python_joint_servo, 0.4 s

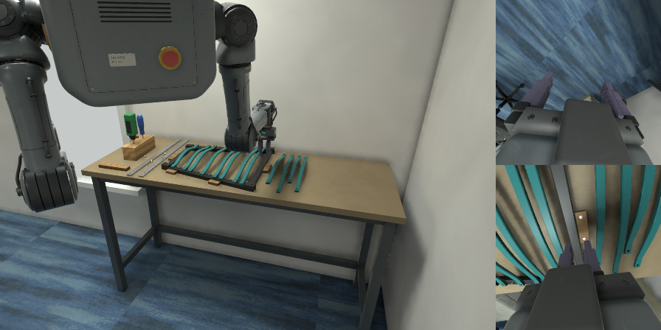R joints 5 4 38 89 0 -95 0, 383 -510 88, 0 0 -100, -61 -79 0, 24. L joints -29 -5 9 128 4 -99 -14, 259 294 133, 0 0 -100, 0 -100 0, 94. Torso joints 584. Base. Camera -797 54 641, 84 -34 -42, -38 -93 0
right.servo_j([0.093, 0.068, 0.656, 1.551, 0.009, -1.664, -0.006])
right.gripper.move(0.024)
left.servo_j([-0.502, -0.080, 0.164, 2.236, 0.062, -1.729, -0.244])
left.gripper.move(0.094)
torso.move(0.584)
base.move(0.000, 0.000, 0.000)

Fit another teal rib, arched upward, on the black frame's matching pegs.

right.servo_j([0.052, 0.051, 0.877, 1.601, -0.050, -1.675, -0.167])
left.servo_j([-0.502, -0.080, 0.164, 2.236, 0.062, -1.729, -0.243])
